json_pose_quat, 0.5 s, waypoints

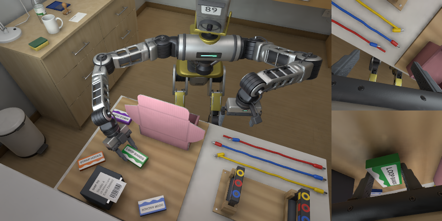R 529 -343 762, 29 46 -84, -85 52 -1, 55. L 458 87 913, 0 0 -100, 0 -100 0, 110. Base. Camera 951 -162 1595, -62 -3 -78, -5 100 -1
{"right": {"position": [0.529, -0.343, 0.762], "rotation": [0.251, -0.469, 0.836, 0.133], "gripper": 0.055}, "left": {"position": [0.458, 0.087, 0.913], "rotation": [0.000, 1.000, 0.000, 0.000], "gripper": 0.110}, "base": [0.000, 0.000, 0.000]}

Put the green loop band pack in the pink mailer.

{"right": {"position": [0.372, -0.446, 0.822], "rotation": [0.252, -0.503, 0.817, 0.125], "gripper": 0.053}, "left": {"position": [0.457, 0.087, 0.913]}}
